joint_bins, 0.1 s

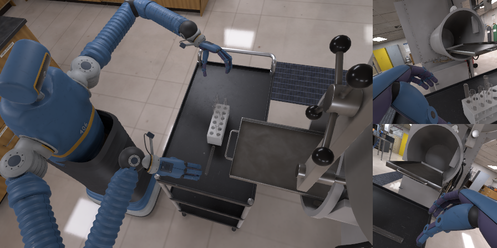R joints 89 46 -68 131 -137 83 -89, 656 -68 159, 31 33 -89, 95 -11 29, 53, tips 15 7 144, 23 76 142, 6 75 142, -10 77 137. L joints 65 90 -49 124 -98 34 -130, 646 415 168, 32 -54 -78, -94 -5 -35, 98, tips 15 15 141, 23 -98 142, 6 -98 142, -10 -98 137. Torso joints 265. Camera 839 -356 1033, -24 46 -85, 95 29 -12

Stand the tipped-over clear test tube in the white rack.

127 123 123 124 127 127 123 120 128 128 128 128 128 128 128 128 128 128 128 128 128 128 128 128 128 128 128 215 128 128 128 128 128 128 128 128 128 128 128 128 128
